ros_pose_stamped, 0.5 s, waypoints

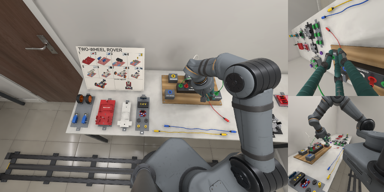R 497 185 126, 39 -47 -79, -88 6 -47, 21. Base. Camera -17 216 780, 31 34 -89, 74 -68 0
pose: {position: {x: 0.4975, y: 0.1854, z: 0.1260}, orientation: {x: 0.606, y: -0.728, z: 0.321, w: 0.001}}
gripper: {position: 0.0208}
base: {forward: 0.0000, left: 0.0000, turn_left: 0.000}

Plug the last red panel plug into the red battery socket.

pose: {position: {x: 0.5383, y: 0.0531, z: 0.0739}, orientation: {x: 0.477, y: -0.770, z: 0.371, w: 0.204}}
base: {forward: -0.0001, left: 0.0001, turn_left: 0.000}
